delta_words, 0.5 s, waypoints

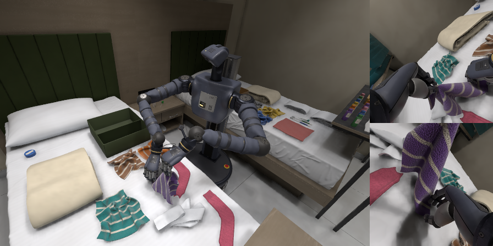R -111 825 654, 0 100 0, -22 0 -98, 32, tips 15 24 124, 21 70 126, 4 70 125, -13 70 122, -28 73 109. L -38 635 542, -12 99 -7, 87 14 47, 0, tips 14 -37 125, 22 -50 126, 3 -48 126, -12 -47 121, -28 -49 109. Base. Camera 1437, 4 56 83, 100 -7 0

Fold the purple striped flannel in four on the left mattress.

R right 3 down 12 near 5 tipaway 0 open 1t500500500i500500500m500500500r500500500l500500500 L right 0t507456475i497525487m503513493r500500500l500500500 B500500500
